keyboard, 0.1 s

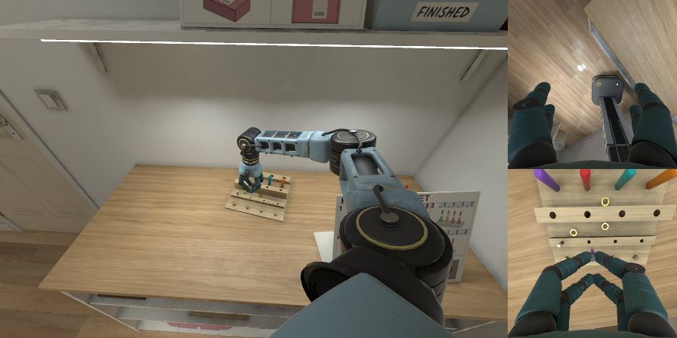R -8 569 537, 1 100 0, 96 -1 -29, 1, tips 19 -8 131, 19 9 131, -19 7 130, -19 -4 130. L -474 295 79, 1 100 0, 70 0 72, 112, tips 19 66 131, 19 -66 131, -19 -66 131, -19 66 131. Base. Head -46 41. Camera 679, 0 66 75, 100 -1 0

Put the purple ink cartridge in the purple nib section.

R> d1 x1 L> d1 r1 B -13 -14 -0.6
